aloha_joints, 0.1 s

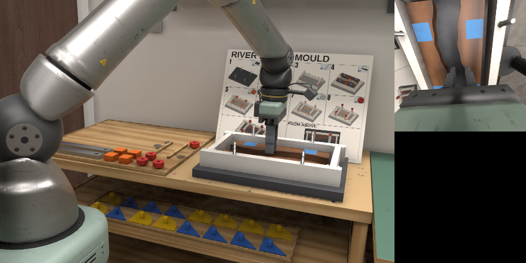R joints 46 40 22 88 -17 55 -108, 534 -300 69, 0 0 -100, -100 2 0, 21. Torso joints 472. Base. Camera -430 -472 375, 90 35 -27, 36 -93 2
[0.802, 0.704, 0.378, 1.535, -0.296, 0.958, -1.890, 0.19, 0.472, 0.000, 0.000, 0.000]

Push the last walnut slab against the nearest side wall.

[0.789, 0.709, 0.378, 1.526, -0.296, 0.963, -1.879, 0.12, 0.472, 0.000, 0.000, 0.000]
